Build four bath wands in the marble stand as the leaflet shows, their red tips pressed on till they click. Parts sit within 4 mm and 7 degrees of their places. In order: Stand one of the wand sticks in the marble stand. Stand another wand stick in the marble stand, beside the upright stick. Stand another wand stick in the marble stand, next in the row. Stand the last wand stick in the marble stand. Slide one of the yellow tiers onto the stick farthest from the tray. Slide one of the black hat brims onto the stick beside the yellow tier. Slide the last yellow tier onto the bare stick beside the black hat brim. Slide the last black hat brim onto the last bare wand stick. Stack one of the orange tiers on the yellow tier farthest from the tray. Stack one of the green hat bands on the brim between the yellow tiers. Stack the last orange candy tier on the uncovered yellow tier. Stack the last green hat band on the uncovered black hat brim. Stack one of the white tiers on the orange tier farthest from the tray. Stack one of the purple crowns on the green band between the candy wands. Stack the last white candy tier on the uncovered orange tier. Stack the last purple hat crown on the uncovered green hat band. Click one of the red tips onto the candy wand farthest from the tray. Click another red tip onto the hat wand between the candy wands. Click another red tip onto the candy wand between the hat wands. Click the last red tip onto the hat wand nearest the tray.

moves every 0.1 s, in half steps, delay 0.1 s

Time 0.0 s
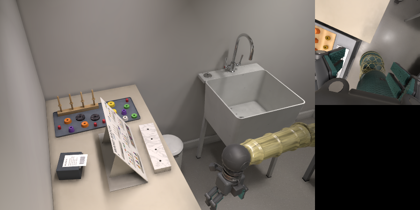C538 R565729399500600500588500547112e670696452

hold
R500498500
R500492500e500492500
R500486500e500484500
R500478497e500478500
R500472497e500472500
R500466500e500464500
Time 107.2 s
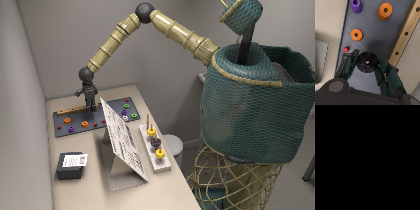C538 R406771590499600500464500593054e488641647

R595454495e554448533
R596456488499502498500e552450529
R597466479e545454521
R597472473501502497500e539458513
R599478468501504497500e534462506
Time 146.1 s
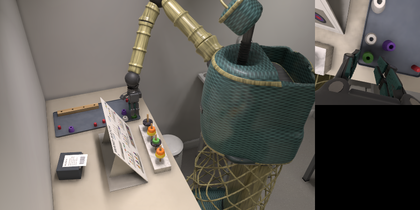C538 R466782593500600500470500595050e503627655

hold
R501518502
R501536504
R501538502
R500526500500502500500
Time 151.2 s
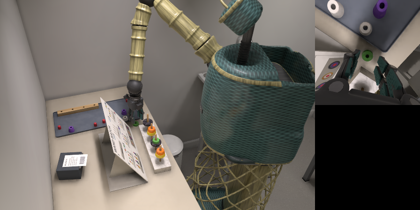C538 R471783576500600500580500560050e490615623

R499500498
R499502498
R499514498
R499528498
R499536498
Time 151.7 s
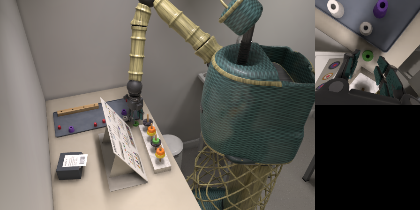C538 R471785576500600500580500560050e487618620

R497536499e475528486
R499528498e483524494
R500516500
R502506499
hold
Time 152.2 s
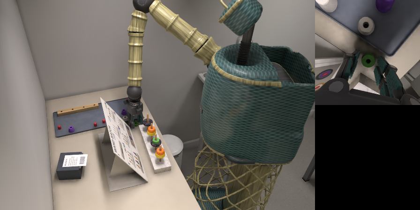C538 R470792576500600500580500560050e483623618

hold
R500500500500500500472
hold
hold
hold
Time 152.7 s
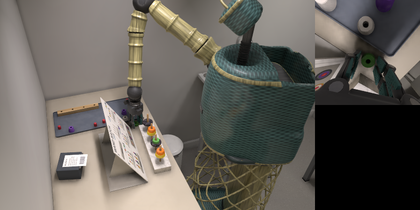C538 R470792576500600500580500560034e483623618

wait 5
R500500500
hold
hold
R500478500500498500500
R500456500500492500500
R503442497500480500500
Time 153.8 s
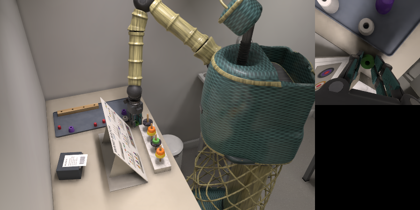C538 R470788576500600500578500562033e486619619

R503440490500470500500e539462528
R501444487500464500500e536470531
R498450484500462500500e531478529
R498454479500464500500e527484526
R501456476500464500500e524488523
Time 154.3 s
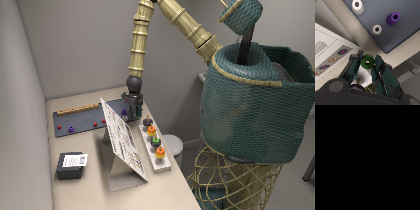C538 R470773572500600500554500584033e495610626

R505460474500462500500e520490518
R505462474502462499500e517490517
R507462474500464500500
R509464473500464500500
R513464473500464500500
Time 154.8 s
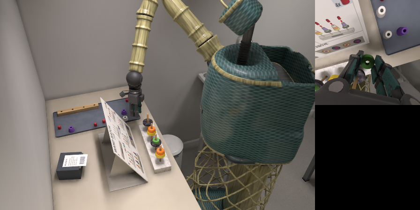C538 R472762565499600500520500598033e501607630

R518466469500464500500e513494512
R525468471500462500500
R530470473499462498500
R537474473499464498500
R544478474500466500500e510492503
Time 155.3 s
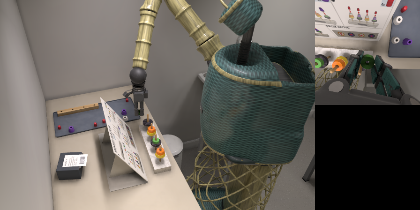C538 R479753557500600500485500599033e505604632

R540486480500474500500
R528494489500482500500
R515498494
R506500498499498498500
hold
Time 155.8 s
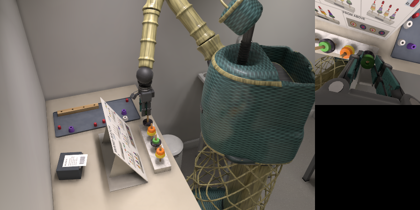C538 R486751555500600500470500595033e506603631

hold
R509502507
R520506514
R518508512
R512512508
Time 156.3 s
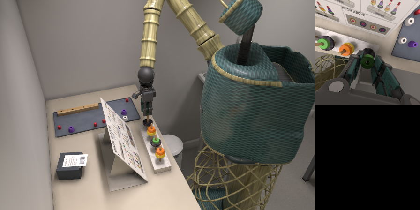C538 R489753557500600500470500596033e507603632

R505516502
R500518500e486510492
R499528498e478516487
R500540500e466520479
R500548500e460524475
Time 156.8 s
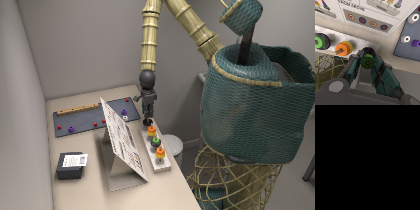C538 R489760557500600500470500596033e501606629

R499548498e460528475
R502538499e471522481
R502522499e483514489
R502510499
hold
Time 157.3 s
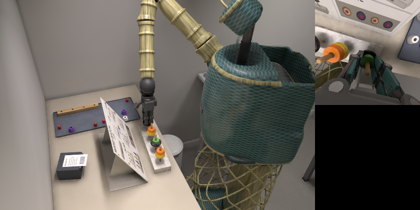C538 R489769557500600500470500596033e494611625

R500500500
hold
R500500500500500500517
hold
hold
hold
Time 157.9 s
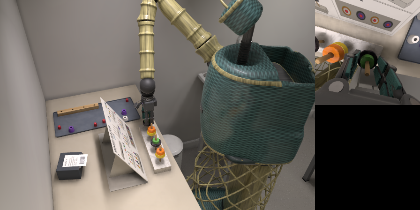C538 R489769557500600500470500596050e494611625

R500496500
R502476499
R502452499
R500426500e559458537
R493410505e573462555
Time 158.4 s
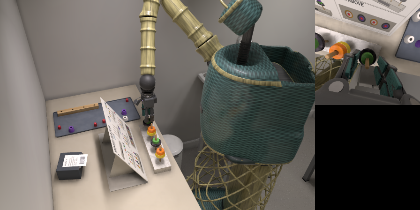C538 R489759557500600500470500596050e502605629

R469424521e567482566
R441450536e548504567
R419476547e523522560
R406492550e504532548
R400504547e490536536
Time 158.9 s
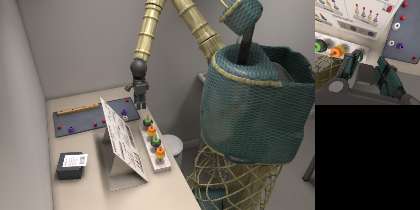C538 R473746567500600500470501595050e513607646

R402514547e482538524
R405526548e474540516
R409538548e469544510
R417554545e461548505
R425568538e454552497
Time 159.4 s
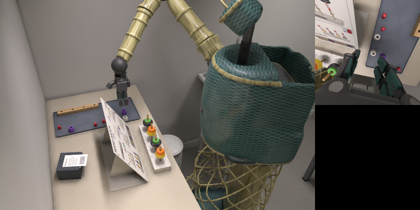C538 R447755580501600499470501596050e506619651

R434582519e443552481
R444590500e436552467
R456586485e436550463
R468576478e444544462
R480554482e460534468
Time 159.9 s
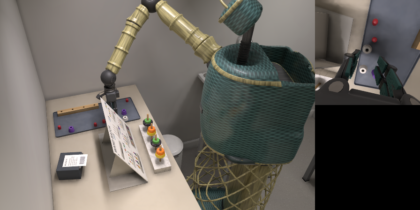C538 R433777581501600500470500595050e489634643

R489534487e477520479
R496514491e489508489
R500504496e497502497
hold
hold
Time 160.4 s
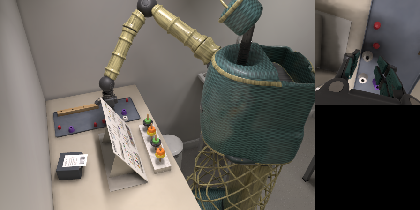C538 R432782579500600500470500595050e486636641

R500520500
R500536500
R500536500
R499526498e489516494
R502514499e495510498
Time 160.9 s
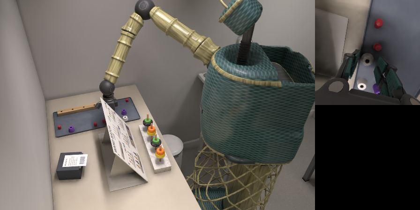C538 R431789579500600500470500595050e483640639

Re498504501
hold
R502500499501500502469
hold
hold
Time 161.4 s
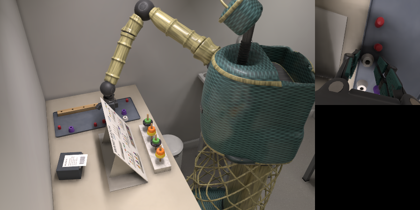C538 R432790579499600500470500595036e483640638

hold
hold
hold
hold
R500502500500500500490
hold
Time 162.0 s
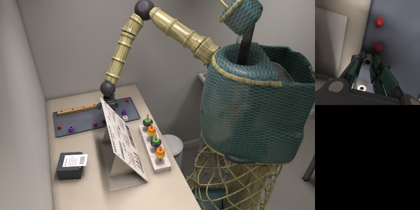C538 R432789579499600500470500595026e483640638

hold
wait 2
R500484500
R502468499
R513460506e523480521
R528456512
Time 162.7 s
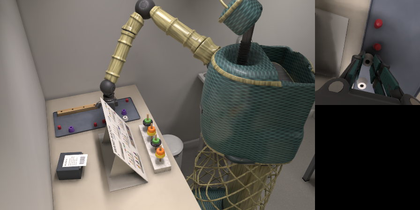C538 R432785579499600500470500595024e486637641

R550444517
R567434517
R576432502e559446531
R578436487e551452521
R575450462e532454494
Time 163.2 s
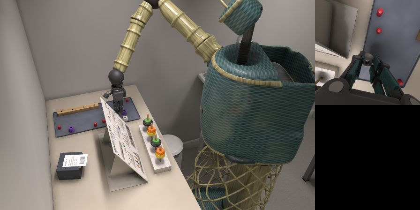C538 R448769582498600500470500596024e501622648

R570462438e511456468
R563476420e490462448
R557484409e477470436
R552490407
R545494405
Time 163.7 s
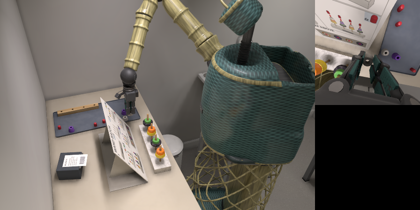C538 R466760563499600501470499596024e498611633

R543494402e468484418
R543492402
R545486405
R545480407e487482423
R547476406
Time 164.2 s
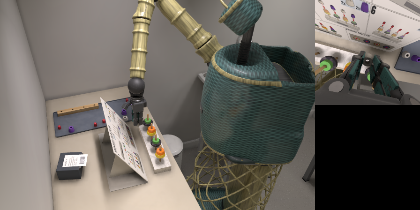C538 R478758537499600501470499596024e492605609

R548474408
R548474408e499484427
R550478408
R551482409
R551484411e500490423
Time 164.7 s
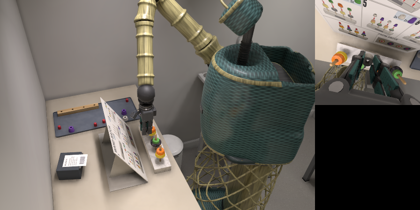C538 R492751513499600501470499596024e493599585

R549492421e499498432
R543498434e502498435
R531500453e503500452
R521502472e500500472
R510502487e500502489
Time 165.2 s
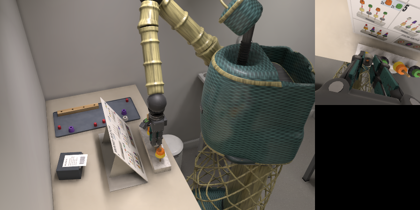C538 R503750495499600501470499596024e494598570

Re499500498
R500500500499500498500
R500500500
hold
R503500501
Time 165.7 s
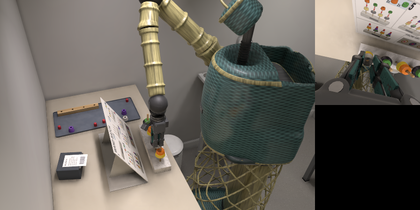C538 R503750494500600500470500596024e493599570

R514502508
R522504513
R520506512
R513510506
R505514502
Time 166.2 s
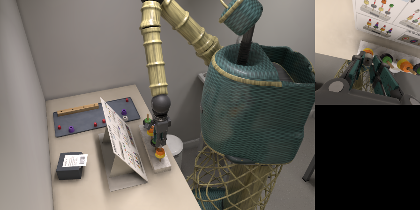C538 R507751497500600500470500595024e495597568

R500520500
R500530500
R500536500
R502532499e494512468
R500522500e496508478
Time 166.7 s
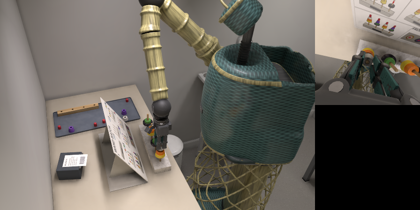C538 R508759497500600500470500595024e494600560

R500510500e499502487
Re499502492
R500508500
hold
R499500498
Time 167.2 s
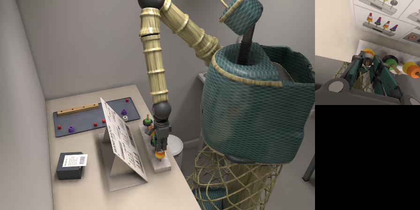C538 R508760497500600500470500596024e494600559

R500500500
hold
R500502500500500500504
hold
hold
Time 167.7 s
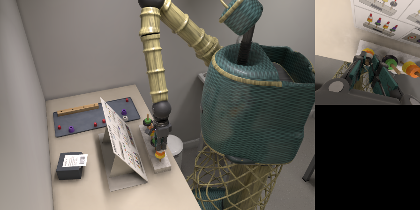C538 R508759497500600500470500595017e494600560

hold
R499506498500500500533
hold
hold
R500502500
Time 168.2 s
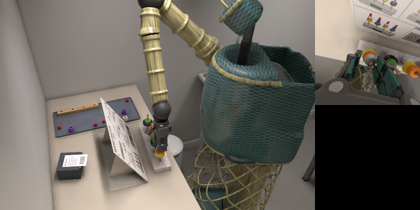C538 R507760497500600501470500595050e494600559

hold
R500484500
R496466501
R475446512e504486576
R447434525e498492610
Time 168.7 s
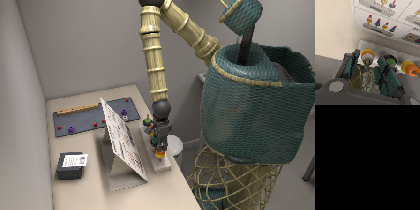C538 R506755497500600500470500595050e495598568

R427434533e495500620
R419442536500500500500e496506611
R415450535e497512598
R413454536e499514586
R409456536e502516577
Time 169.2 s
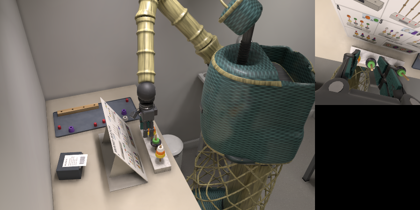C538 R486738506500600500470500595050e494600597

R407458536e502516566
R408458534e500516556
R407458532e499516548
R407460530e498516539
R407462530501500502497e496518529
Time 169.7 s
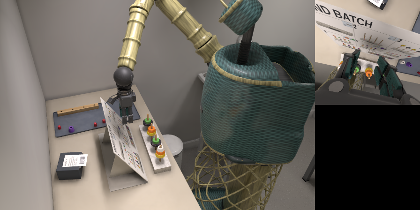C538 R460726516500600500470500595050e494605613

R404464529e494518522
R403466527e489520515
R402472525e484522508
R401478526e481524501
R399492529e475530497
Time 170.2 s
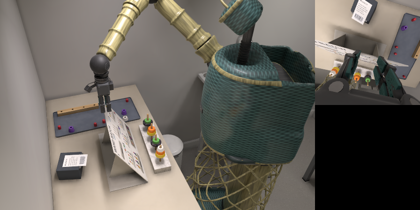C538 R433717524500600500470500595047e490611618

R400506530e470536495
R405528533e467542493
R413546536e466548496
R423562539e467550498
R432572541e468552500
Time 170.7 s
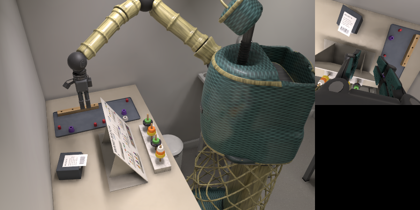C538 R407723533500600500470500595047e481624617

R441578540e468554502
R447584540e470556501
R451588539e472558500
R456592536e472560500
R458592536e473560498
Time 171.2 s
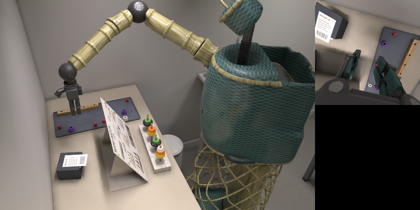C538 R391746544500600500470500595047e473640617

R460594535e473564496
R460594535e475566497
R460592535e477566496
R464584534e481562495
R469574529e482558492
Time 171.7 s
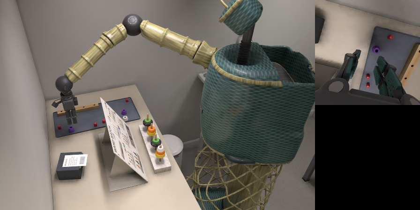C538 R380771555500600500470500595047e466658616

R476554520e490542495
R485532510e492528497
R493514505
hold
hold
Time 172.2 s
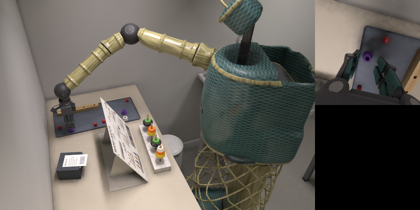C538 R375781559500600500470500595047e464665615

hold
R501500497
hold
R500500496
hold
hold
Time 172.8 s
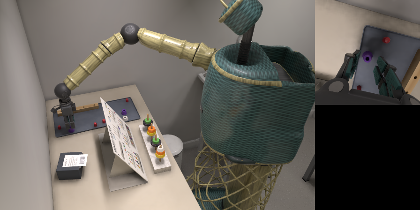C538 R375782559499600500470500595047e464665615

hold
R500518500
R500536500
R500538500
R500526500
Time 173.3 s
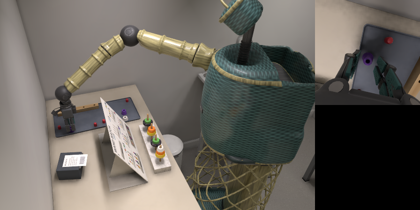C538 R375787559499600500470500595047e463669613

R502514499
hold
hold
R500500500500500500470
hold
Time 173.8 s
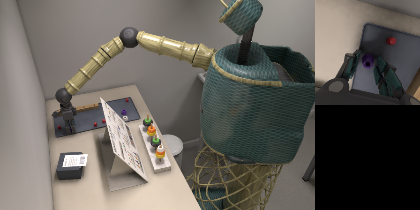C538 R375789558499600500470500595042e463670613

hold
hold
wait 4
R501498502
hold
hold
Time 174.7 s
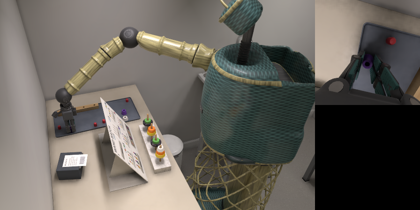C538 R375789559499600500470500595027e463670613

hold
R502478499
R504456500e507476512
R521436511e518454529
R541428523e528438545
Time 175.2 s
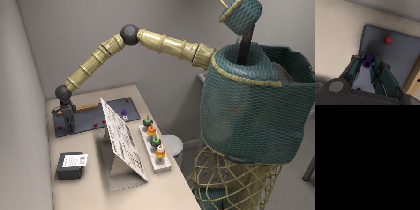C538 R377781560499600500470500595027e465664617

R557422529e538430558
R571428534e546428564
R580434535e551432566
R587440535e553440565
R591448535e557444564
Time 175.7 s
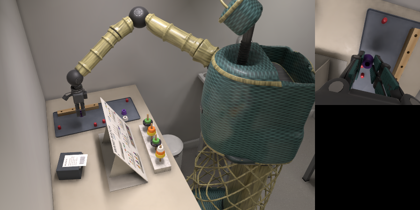C538 R396762569498600500470500595027e479644634

R595452534e558448561
R596456531e562454560
R599460528e563458557
R601462523e563462553
R603462516e562464549
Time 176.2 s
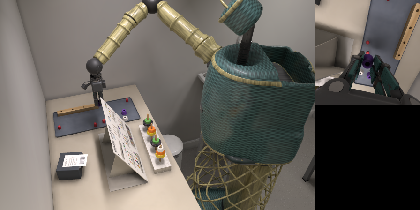C538 R423750577498600500470500595027e497631651

R605468504e556468540
R603472488e547470527
R598480466e530470505
R592490445e511470485
R586498428e494470468
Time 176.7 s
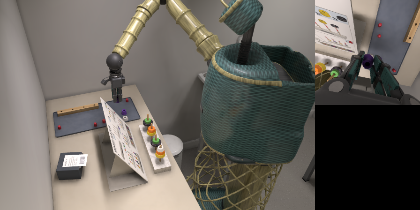C538 R450744572499600500470500595027e508622656

R578502420e483472455
R573504418e476472445
R570506415e471474436
R569508413e465474428
R568508411e465476421
